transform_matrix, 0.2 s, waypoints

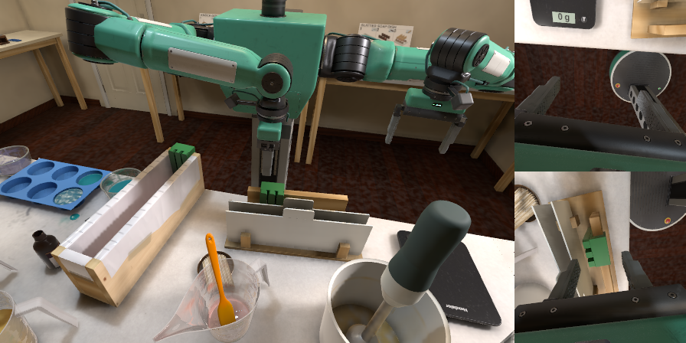R 451 78 203, 0 -1 -100, -100 -9 0, 60. L 348 419 251, 0 0 -100, -10 -99 0, 110. Base. Camera 971 159 582, -77 -16 -61, -22 97 2
right matrix: 0.091 -0.996 -0.004 0.451 -0.996 -0.091 -0.010 0.078 0.009 0.005 -1.000 0.203; gripper: 0.060
left matrix: 0.995 -0.104 -0.001 0.348 -0.104 -0.995 -0.004 0.419 0.000 0.004 -1.000 0.251; gripper: 0.110
base: 0.000 0.000 0.000

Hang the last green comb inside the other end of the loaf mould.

right matrix: 0.092 -0.996 0.003 0.455 -0.996 -0.092 -0.005 0.094 0.006 -0.003 -1.000 0.198
left matrix: 0.994 -0.107 0.003 0.348 -0.107 -0.994 -0.003 0.417 0.003 0.003 -1.000 0.252
